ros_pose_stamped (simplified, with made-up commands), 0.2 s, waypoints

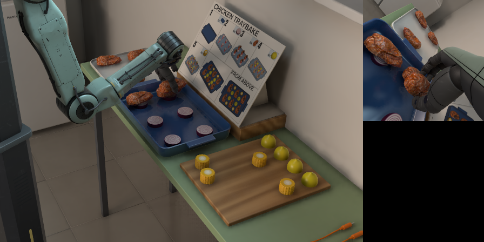R 593 -16 939, 32 -14 -94, 43 90 1, 49, tips 20 21 149, 30 90 150, 8 89 150, -13 52 68. Base. Camera -662 -1079 1900, 64 52 -56, 64 -77 2
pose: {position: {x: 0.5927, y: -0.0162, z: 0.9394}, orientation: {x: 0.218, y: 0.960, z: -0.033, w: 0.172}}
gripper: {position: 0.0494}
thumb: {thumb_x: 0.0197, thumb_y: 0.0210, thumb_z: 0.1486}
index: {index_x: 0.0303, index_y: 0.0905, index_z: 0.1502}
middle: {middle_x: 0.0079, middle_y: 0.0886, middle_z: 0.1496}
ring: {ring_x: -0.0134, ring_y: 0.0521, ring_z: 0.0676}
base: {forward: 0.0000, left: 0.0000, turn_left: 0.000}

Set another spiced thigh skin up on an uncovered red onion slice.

pose: {position: {x: 0.5802, y: -0.0612, z: 0.9372}, orientation: {x: 0.196, y: 0.965, z: -0.034, w: 0.169}}
gripper: {position: 0.0348}
thumb: {thumb_x: 0.0204, thumb_y: 0.0329, thumb_z: 0.1473}
index: {index_x: 0.0297, index_y: 0.0833, index_z: 0.1494}
middle: {middle_x: 0.0075, middle_y: 0.0834, middle_z: 0.1487}
ring: {ring_x: -0.0134, ring_y: 0.0522, ring_z: 0.0676}
base: {forward: 0.0000, left: 0.0000, turn_left: -0.001}
